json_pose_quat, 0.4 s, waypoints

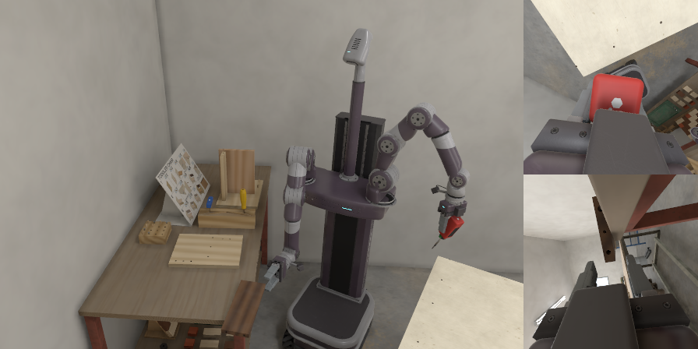R 529 -106 768, 100 3 0, 0 0 -100, 50. L 88 471 969, 1 1 -100, 77 -64 0, 46. Base. Camera 1652 517 1908, -77 -45 -45, -50 87 0
{"right": {"position": [0.529, -0.106, 0.768], "rotation": [0.508, -0.508, 0.490, -0.494], "gripper": 0.050}, "left": {"position": [0.088, 0.471, 0.969], "rotation": [0.002, -0.905, -0.426, -0.004], "gripper": 0.046}, "base": [0.000, 0.000, 0.000]}

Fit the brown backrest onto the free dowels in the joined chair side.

{"right": {"position": [0.605, -0.106, 0.770], "rotation": [0.506, -0.509, 0.493, -0.491]}, "left": {"position": [0.088, 0.471, 0.970], "rotation": [0.003, -0.905, -0.426, -0.004], "gripper": 0.036}}
